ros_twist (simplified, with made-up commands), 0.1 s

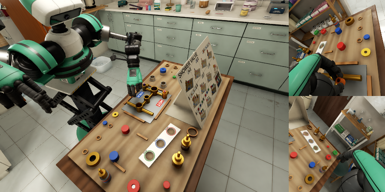R 350 -411 359, 0 0 -100, 100 0 0, 96, tips 15 -12 123, 23 106 124, 6 106 125, -10 40 66, -21 39 60. L 455 -63 104, 0 -1 -100, -33 95 -1, 9, tips 15 -34 124, 24 -58 125, 7 -59 125, -9 -41 58, -21 -40 52. Base. Camera 738 -545 604, -30 66 -69, 94 34 -8

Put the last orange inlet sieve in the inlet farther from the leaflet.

right_twist: {linear: {x: 0.000, y: 0.000, z: 0.000}, angular: {x: 0.00, y: 0.00, z: 0.00}}
right_gripper: {position: 0.096}
right_thumb: {thumb_x: 0.000, thumb_y: 0.000, thumb_z: 0.000}
right_index: {index_x: 0.000, index_y: 0.000, index_z: 0.000}
right_middle: {middle_x: 0.000, middle_y: 0.000, middle_z: 0.000}
right_ring: {ring_x: 0.000, ring_y: 0.000, ring_z: 0.000}
right_little: {little_x: 0.000, little_y: 0.000, little_z: 0.000}
left_twist: {linear: {x: 0.026, y: 0.256, z: 0.068}, angular: {x: 0.03, y: 0.00, z: 0.94}}
left_gripper: {position: 0.000}
left_thumb: {thumb_x: 0.000, thumb_y: 0.000, thumb_z: 0.000}
left_index: {index_x: 0.000, index_y: 0.000, index_z: 0.000}
left_middle: {middle_x: 0.000, middle_y: 0.000, middle_z: 0.000}
left_ring: {ring_x: -0.009, ring_y: -0.007, ring_z: -0.007}
left_little: {little_x: 0.000, little_y: 0.000, little_z: 0.000}
cmd_vel: {linear: {x: 0.000, y: 0.000}, angular: {z: 0.00}}
